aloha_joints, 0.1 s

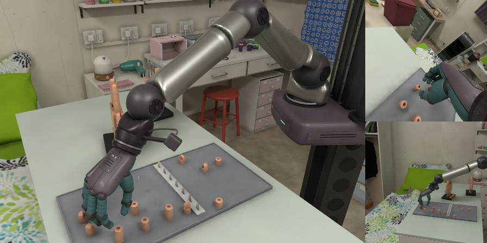R joints -31 58 13 54 -6 32 -9, 625 467 79, -1 0 -100, 68 73 -1, 25, tips 15 27 125, 21 67 125, 4 67 125, -12 67 122, -28 69 109. Torso joints 617. Base. Camera 503 921 528, -3 -89 -46, -100 3 0
[-0.537, 1.020, 0.230, 0.942, -0.107, 0.560, -0.151, 0.26, 0.015, 0.027, 0.125, 0.021, 0.067, 0.125, 0.004, 0.067, 0.125, -0.012, 0.067, 0.122, -0.028, 0.069, 0.109, 0.617, 0.000, 0.000, 0.000]

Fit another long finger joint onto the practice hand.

[-0.538, 1.035, 0.232, 0.940, -0.108, 0.546, -0.156, 0.27, 0.015, 0.026, 0.124, 0.021, 0.067, 0.126, 0.004, 0.068, 0.126, -0.012, 0.067, 0.122, -0.028, 0.069, 0.109, 0.617, 0.000, 0.000, 0.000]
